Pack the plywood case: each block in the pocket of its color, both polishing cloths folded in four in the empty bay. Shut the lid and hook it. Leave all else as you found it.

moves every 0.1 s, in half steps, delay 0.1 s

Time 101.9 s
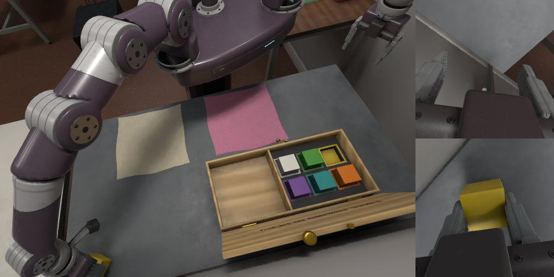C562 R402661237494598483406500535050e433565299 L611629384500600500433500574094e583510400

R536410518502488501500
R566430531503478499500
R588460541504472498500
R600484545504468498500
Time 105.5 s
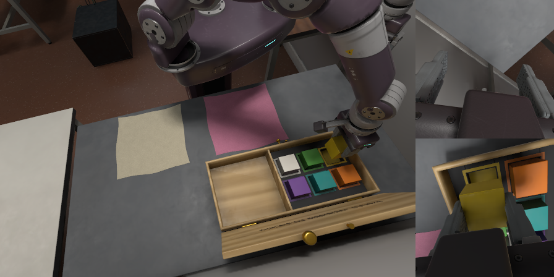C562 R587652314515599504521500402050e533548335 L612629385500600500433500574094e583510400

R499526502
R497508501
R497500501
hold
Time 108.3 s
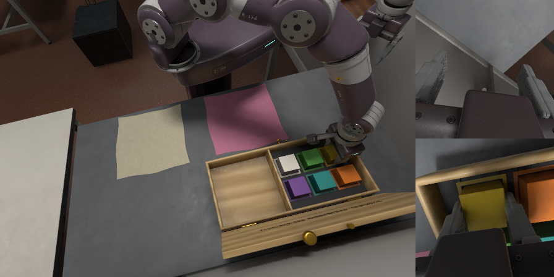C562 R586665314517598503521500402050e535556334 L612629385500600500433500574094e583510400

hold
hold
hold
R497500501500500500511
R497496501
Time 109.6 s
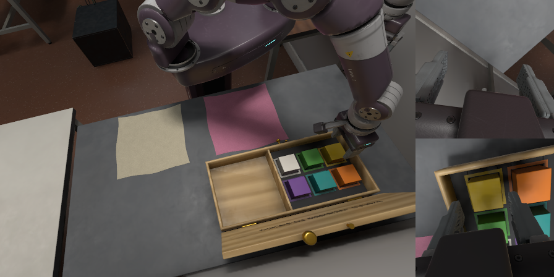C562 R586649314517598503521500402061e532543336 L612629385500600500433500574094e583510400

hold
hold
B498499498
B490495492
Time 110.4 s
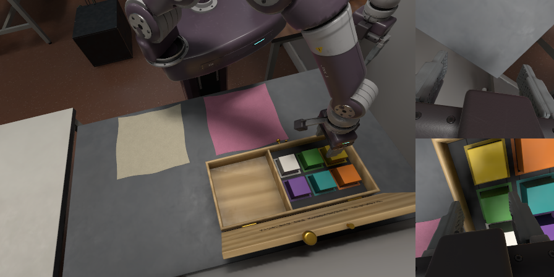C562 R567649317517599502514500401061e515542342 L598629385500600500439500579094e569509402

B446476458
B443475456
B442475455
B444475456
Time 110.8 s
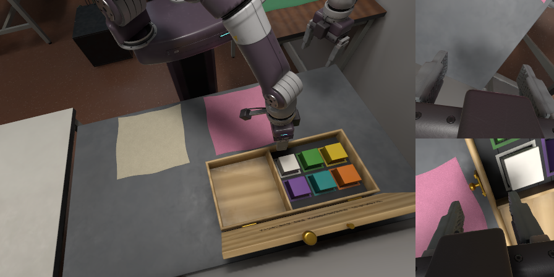C562 R533649325517599500501500400061e484543357 L572629388500600500450500587094e547510409

B448477460
B454480464
B462483470
B471487478
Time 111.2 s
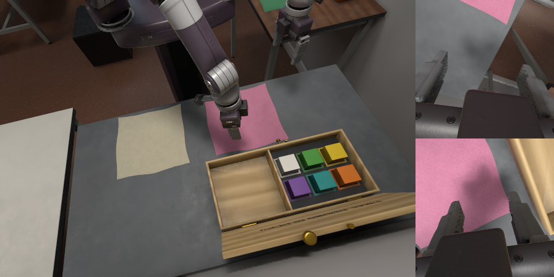C562 R505648335517598498489500401061e460543372 L551629394500600500460500592094e529510417

B482492486
B492496494
hold
hold
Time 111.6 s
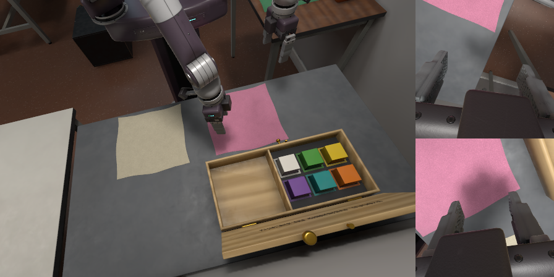C562 R499649338517599498487500401061e455543376 L546629395500600500462500593094e524510419

hold
hold
hold
R493504510499496502500 L496512492500502500495
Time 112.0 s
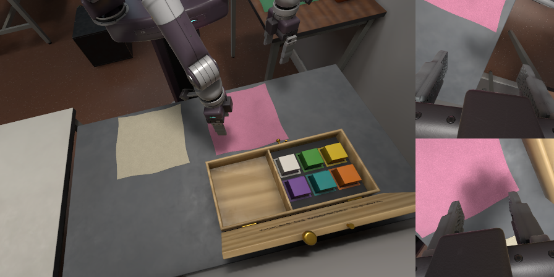C562 R499649338517599497487500401061e455543376 L546629395500600500462500593094e524510419

R489514516499494504495 L499532477500506500484
R485524521501490506500 L500550461500508500500
R481532531500486507496 L498564450498510499488
R475538539500482510500 L496574446498512499500
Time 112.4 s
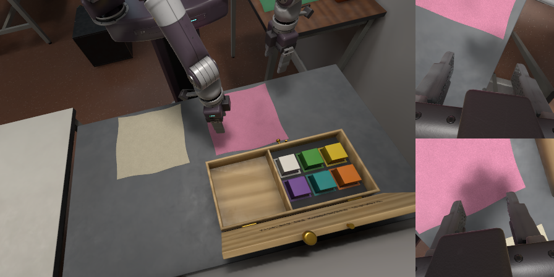C562 R496654342513599499495499400052e456544377 L547640387500600501468499595066e529519409

R472540544499478512495 L494578445498512499489
R472544544499478512500 L495578443498512499500
R473546542499480512500 L497580444498512499491
R477546537500482510500 L496578449497512498500
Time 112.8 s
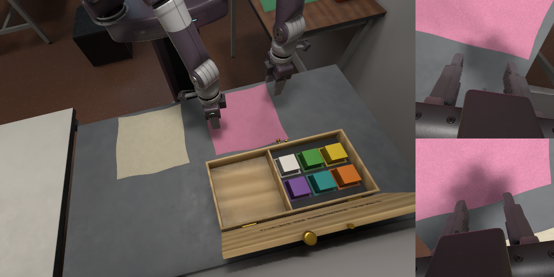C562 R491664352504600500511499401047e460549379 L546658375500600501477499597046e532535394

R482544526500486507500 L496572456496510499500
R489534516499492504500 L498558472497506501500
R493524510499498502497 L497542486
R498512503 L499520494
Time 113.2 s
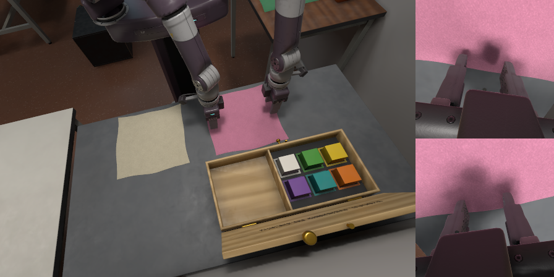C562 R488673356500600500518500402044e462554380 L546673368500600501482499598046e534549388

R496502502500500500500 L498504499497500498497
L499498502498500499497
R497498501
hold
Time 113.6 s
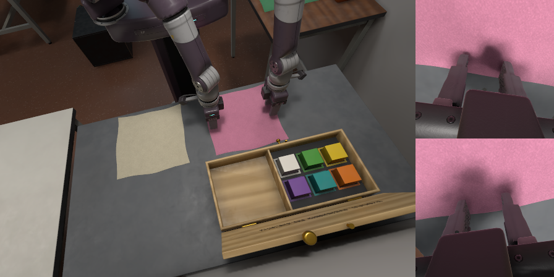C562 R488673356500600500518500402044e462555379 L546673368500600500482500598043e534549387

hold
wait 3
L496496499
hold
hold
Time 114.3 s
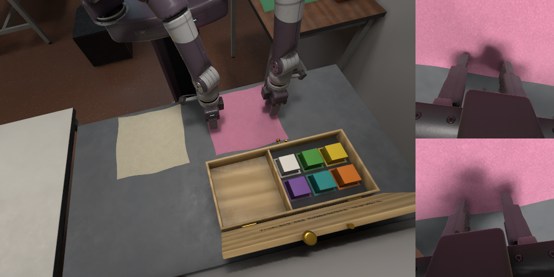C562 R488673355500600500518500402044e462555379 L546673367500600500482500598043e533549387

hold
R500502500 L496500502
R501508498 L499508502
R502514497500498500500 L501512503
R501514498 L501512503
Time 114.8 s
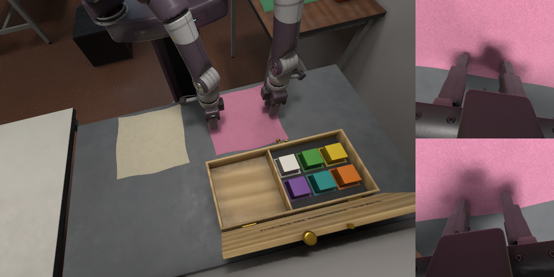C562 R489674355500600500518500402044e462557379 L546674367500600500482500598043e534551387

R499512502 L499512502
R499510502 L498510503
L498508503
R496508502
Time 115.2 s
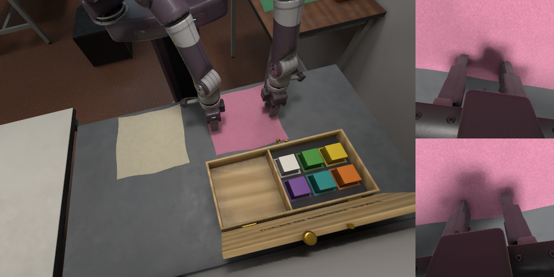C562 R489675355500600500519500402044e463558379 L546675368500600500482500598043e534552387

L498506503
R496506502
hold
hold
R499506502500500500490 L499504502500500500490
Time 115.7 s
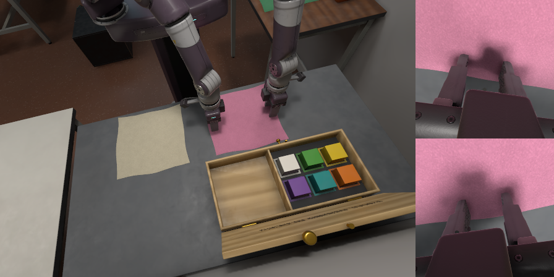C562 R489675355500600500519500402044e463558379 L546675367500600500482500598043e534552387

hold
R501506503500500500490 L501506503500500500490
R501506503500500500490 L502504504500500500490
R501506503500500500490 L502504504500500500490
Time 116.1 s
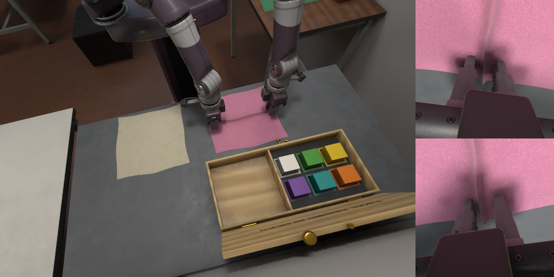C562 R489675355500600499519500402024e463558379 L546675368500600500482500598023e534552387

R502506504500500500490 L501506503500500500490
R502506504500500500492 L502506501500500500492
R501506503500500500493 L503504502500500500493
R501506503
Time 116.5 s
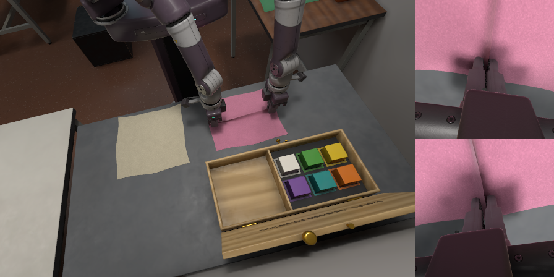C562 R490675355499600499518500402006e463558379 L547675368500600500482500598004e535552387

L501504503500500500495
hold
hold
R499500502 L499500502
R498494503 L498494503
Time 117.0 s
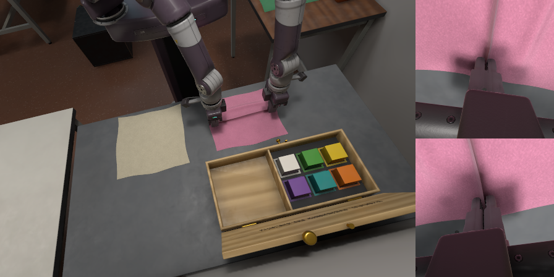C562 R490675355499600500518500402005e463558379 L547675368500600500482500598002e535552387

R498478506500500500495 L498478506
R496458509 L498458510
R494436513 L495436514
R493420517 L493420517
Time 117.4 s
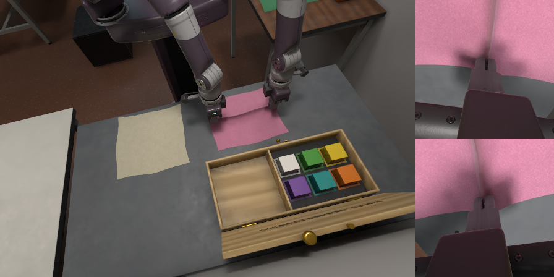C562 R490667356500600499518499402002e462550381 L547667369501600499482501598002e534543390

R494412520 L495412518
R495412518 L497410518
R494410515 L497410518
R493420514 L495420514
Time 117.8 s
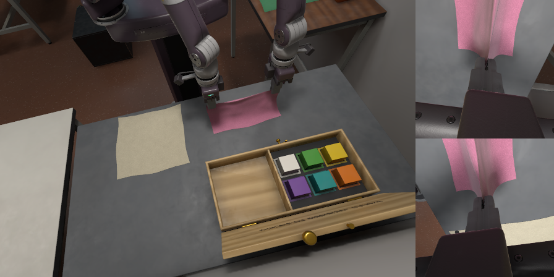C562 R489648360500600499518499402002e457534387 L547647373501600499482501598002e529527399

R497464498 L499464494
R503512475 L504512476
R507540461 L509540462
R508550457 L508548457
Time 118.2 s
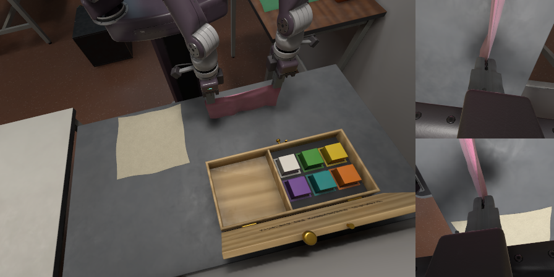C562 R490648355499600500518501402002e457535385 L548648368500600501482499598002e529528397

R506550456 L506546456
R506546456 L506544456
R507546454 L506544453
R507546451 L506546453
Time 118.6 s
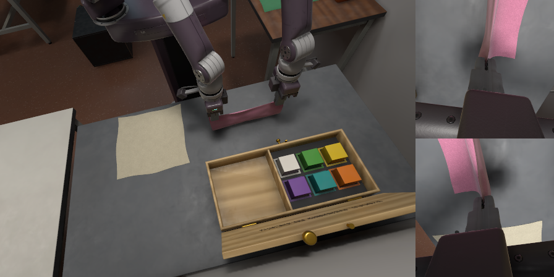C562 R492658346499600500518501402002e459548378 L549658359500600501482499598002e531540389

R509544452 L507544454
R508544457 L508542457
R506542460 L506538460
R506538463 L503536463
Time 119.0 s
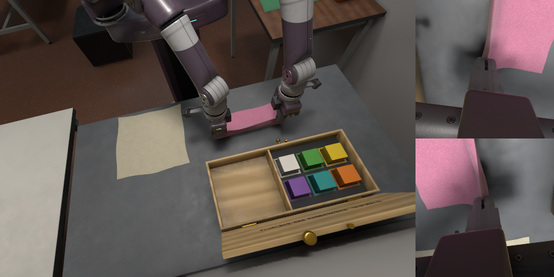C562 R493668336499600500518501402002e460561372 L551668349500600501482499598002e532552383

R506532467 L504532466
R504526473499500497526 L504526473498498499526
R503514482 L501512484
R500498493498500499500 L499496494
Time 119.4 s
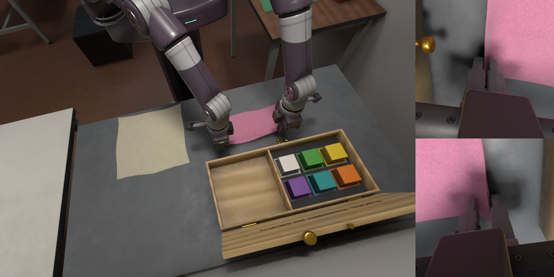C562 R495674330499600501518501402028e460571370 L552673343500600500481500598028e532560380

R498476499 L499474497
R494458501498500499504 L498456499
R473442501498496499500 L489450502500488500500
R447438500500492500508 L479452505500474500503
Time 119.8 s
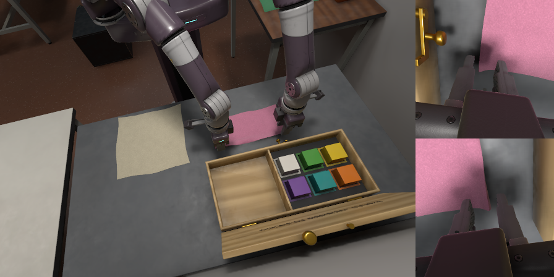C562 R493666329500600499520499402032e458562370 L552666342500600500478500597028e531553381

R418456502502488501500 L474468506501466498500
R399480505503486499504 L473486508501464498500
R391490507503486499500 L473494508500464500500
R389492509500484500500 L473496508499462502503
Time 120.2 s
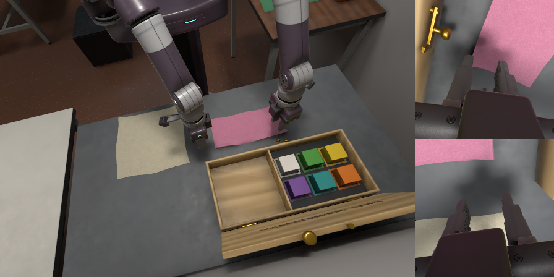C562 R472660330501600500529500404044e447548368 L546661344501600500452500588031e528548382

R391490507499484502500 L472500509500462500500
R391490507501484503500 L473500511500464500500
R391492507502484501500 L473498508500464500500
R391492507502484501500 L473500508500464500503
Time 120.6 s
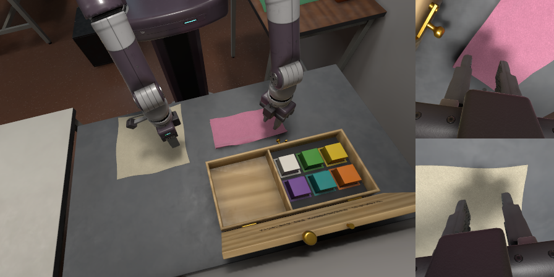C562 R449658331501600500541500409044e434541366 L540662345501600500429501571034e525547382

R391492507501486503500 L473500508500464500500
R401492507499486502500 L474498509499464502500
R422492504499488502500 L473498511499462502500
R443494505501492503500 L473500511500462500500
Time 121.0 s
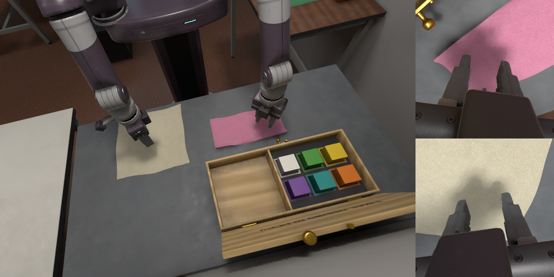C562 R428656332501600500550499413044e421537365 L534662347500600500412500547037e521545382

R471498504 L475500507500464500500
L474500509500464500504
L474500509500464500500
R500498500 L474500509499464502504
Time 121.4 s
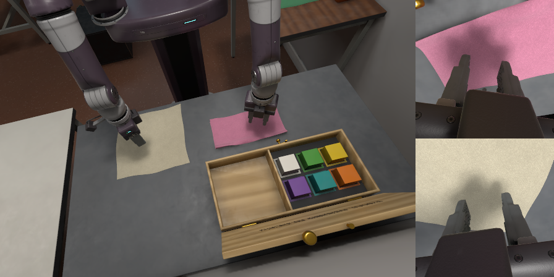C562 R424656333500600500551500414044e419536365 L529662348501600500402501520041e518544381

L474504509499464502500
R499498502 L474508509500464500500
L474516509500464500500
L477526508499466502500
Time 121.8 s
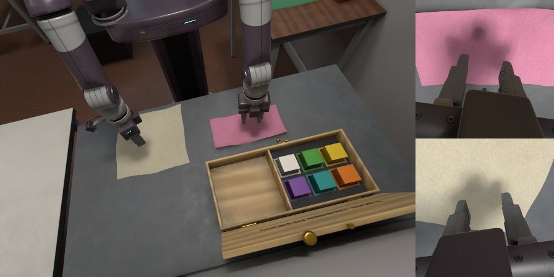C562 R424656333500600500551500414044e419536365 L523665350501600500400501492043e515545381

L484534506499478502500
L492538504500490500500
L498524503
hold
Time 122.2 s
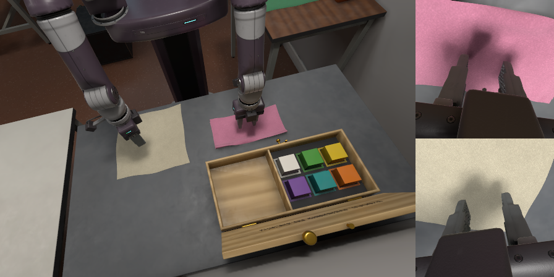C562 R424656333500600500551500414044e419536365 L521672351500600501402500481043e514551379

hold
hold
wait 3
L502500501
hold
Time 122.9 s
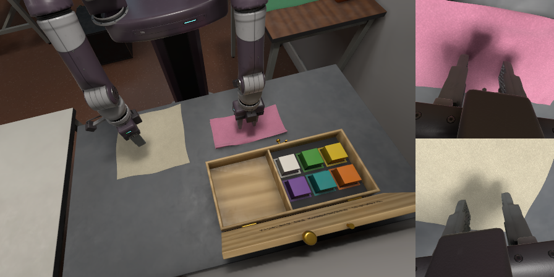C562 R424656333500600500551500414044e419536365 L521672350500600500402500482043e514551379

hold
hold
L500502500
L501512498499498502500
L502518497
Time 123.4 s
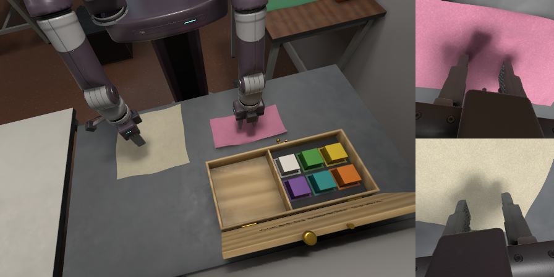C562 R424656333500600500551500414044e419536365 L521673350500600500402500481043e514552378

L501518498
L500514500
L498516503
L498514503
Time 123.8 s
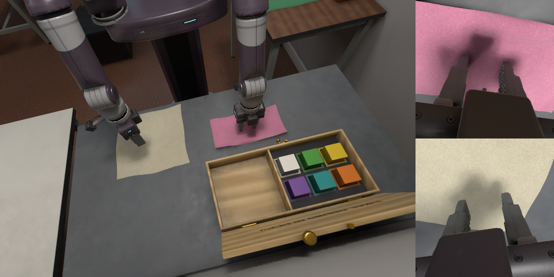C562 R424656333500600500551500414044e419536364 L522675349500600500402500481042e515554378

L499512504
L499510504
hold
hold
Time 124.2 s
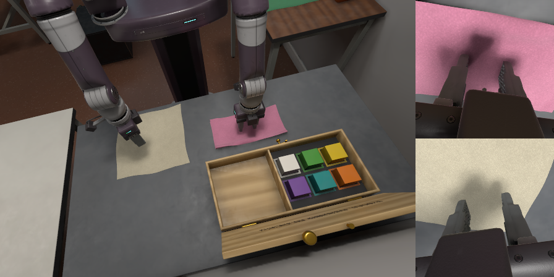C562 R424656333500600500551500414044e419536364 L522675349500600500402500481042e515554378

hold
hold
L498510506500500500490
hold
L497510508500500500490
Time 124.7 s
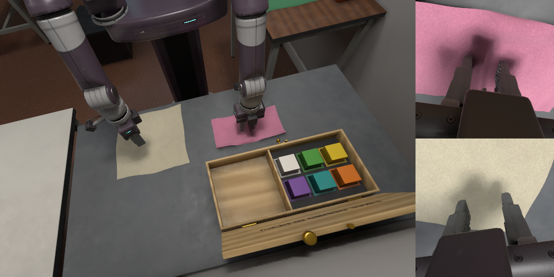C562 R424656333500600500551500414044e419536364 L522675349500600499402500481033e515554378

L499510509
L498510510503500499490
L498510510503500499490
L499510512502500501493
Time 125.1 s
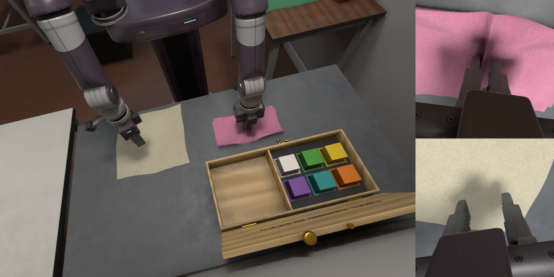C562 R424656333500600500551500414044e419536365 L521675350500600500402500481014e514554378

L498510513502500501493
L498510510500502500495
hold
L499510509503500499500
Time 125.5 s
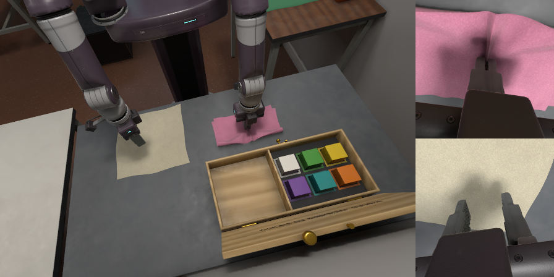C562 R424656333500600500551500414044e419536365 L521675350500600499402500481002e515554378

hold
hold
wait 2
L497510508502500501510
L498510506
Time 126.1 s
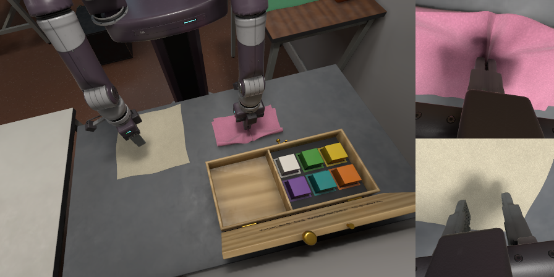C562 R424656333500600500551500414044e419536365 L521675350500600500402500481002e514554378

L499510504500500500515
hold
L499510502502500501512
hold
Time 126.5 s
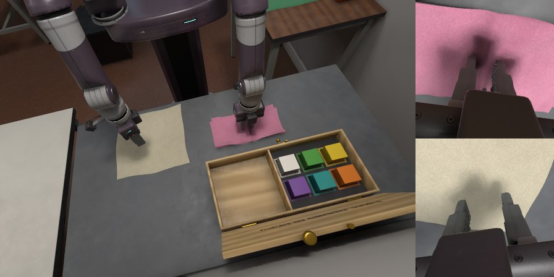C562 R424656333500600500551500414044e419536365 L521675350500600500402500481034e515554378

L500510500500500500513
hold
L500510500500500500513
L501510498
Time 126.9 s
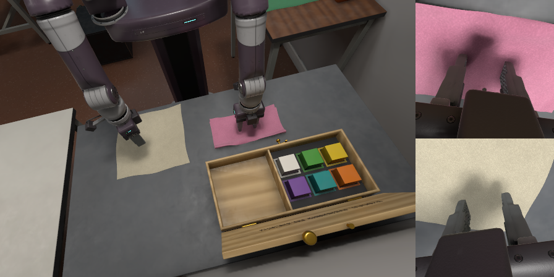C562 R424656333500600500551500414044e419536365 L521675350500600500402500481058e515554378

hold
hold
hold
L499494502
L501486503500500500490
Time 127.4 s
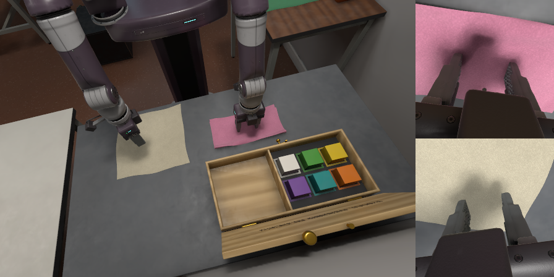C562 R424656333500600500551500414044e419536365 L521675349500600500402500481059e515554378

L498484506
L498484510
hold
hold
